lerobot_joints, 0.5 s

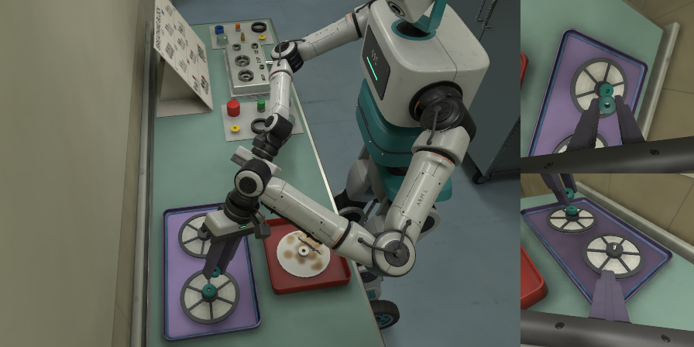R joints 64 5 -89 87 -157 45 53, 532 204 911, 56 61 -56, 74 -68 0, 0. L joints 51 51 -38 97 -137 98 147, 567 408 967, 37 25 -90, 76 48 44, 27. Torso joints 392. Camera 497 879 1813, -5 -66 -75, -100 8 0
{"right_j1.pos": 63.9, "right_j2.pos": 4.9, "right_j3.pos": -88.9, "right_j4.pos": 86.7, "right_j5.pos": -157.4, "right_j6.pos": 45.0, "right_j7.pos": 53.4, "right_grip.pos": 0, "left_j1.pos": 51.1, "left_j2.pos": 50.7, "left_j3.pos": -38.2, "left_j4.pos": 96.8, "left_j5.pos": -136.6, "left_j6.pos": 98.4, "left_j7.pos": 147.1, "left_grip.pos": 21, "t1.pos": 391.6}

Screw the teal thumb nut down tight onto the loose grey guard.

{"right_j1.pos": 62.7, "right_j2.pos": 4.6, "right_j3.pos": -89.4, "right_j4.pos": 85.2, "right_j5.pos": -158.5, "right_j6.pos": 43.8, "right_j7.pos": 53.1, "right_grip.pos": 0, "left_j1.pos": 63.3, "left_j2.pos": 30.5, "left_j3.pos": -40.3, "left_j4.pos": 73.5, "left_j5.pos": -132.4, "left_j6.pos": 109.9, "left_j7.pos": 153.7, "left_grip.pos": 14, "t1.pos": 391.5}
